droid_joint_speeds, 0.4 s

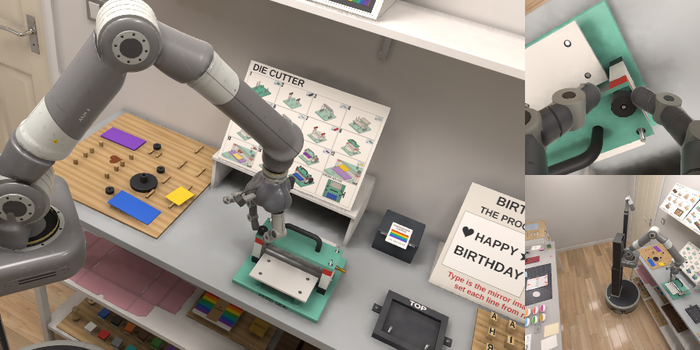R joints 15 27 3 105 -16 56 -122, 579 -109 144, 0 1 -100, -11 99 1, 28, tips 0 -24 175, 30 125 157, 0 28 178, -30 125 157. Torso joints 793. Camera 45 -854 1011, 45 66 -60, 88 -46 15

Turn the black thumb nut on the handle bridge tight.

[-0.01, 0.13, 0.00, -0.22, -0.04, 0.11, -0.02, 0.81, 0.000, -0.002, 0.003, 0.000, 0.000, 0.000, 0.000, -0.004, 0.000, 0.000, 0.000, 0.000, 0.000]
